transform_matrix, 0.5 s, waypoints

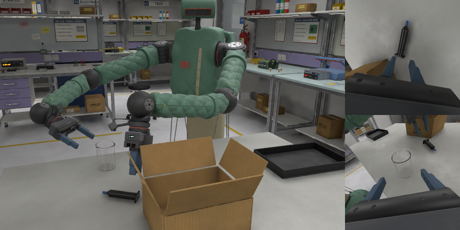R 1031 -101 958, -10 89 -44, 99 11 -1, 95. L 1140 204 946, 32 7 -94, -93 -17 -33, 36. Camera 1867 678 1379, -87 -41 -28, -43 90 0
right matrix: -0.043 0.994 -0.101 1.031 0.436 0.110 0.893 -0.101 0.899 -0.006 -0.438 0.958; gripper: 0.095
left matrix: 0.184 -0.928 0.323 1.140 -0.983 -0.171 0.069 0.204 -0.009 -0.330 -0.944 0.946; gripper: 0.036

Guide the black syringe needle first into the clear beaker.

right matrix: -0.041 0.995 -0.093 1.031 0.430 0.102 0.897 -0.100 0.902 -0.003 -0.432 0.959
left matrix: 0.187 -0.924 0.334 1.152 -0.982 -0.173 0.071 0.204 -0.008 -0.342 -0.940 0.930
